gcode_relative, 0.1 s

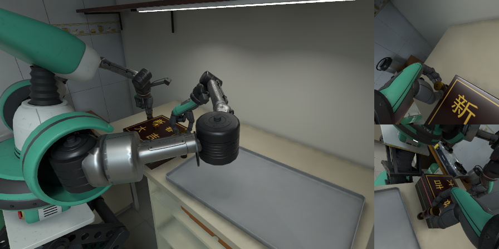R 466 -82 121, 0 1 -100, -65 76 1, 23, tips 15 27 125, 24 63 125, 6 67 125, -10 40 66, -21 39 60. L 476 161 119, 1 0 -100, -48 -88 0, 22, tips 15 -27 124, 25 -64 126, 7 -64 126, -10 -40 66, -21 -39 59. Base. Camera -15 -643 529, 60 66 -46, 73 -68 -3

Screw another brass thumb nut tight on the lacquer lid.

T1 G91 G1 X0.4 Y0.2 Z-0.3 A-0.4 B-0.1 C-2.8 S12.9
T1 M100 (thumb) 0.9 11.1 -1.8
T1 M100 (index) -0.8 -1.8 -0.8
T1 M100 (middle) 0.0 -5.6 -0.9
T1 M100 (ring) 0.0 1.0 -1.0
T1 M100 (little) -0.2 -0.1 -1.0
T2 G91 G1 X0.3 Y0.8 Z-0.4 A-0.1 B-0.2 C-2.7 S4.2
T2 M100 (thumb) 1.0 -9.3 -4.0
T2 M100 (index) -1.1 5.6 -1.1
T2 M100 (middle) 0.0 4.5 -2.1
T2 M100 (ring) 0.0 0.0 -1.0
T2 M100 (little) 0.0 1.0 -1.0
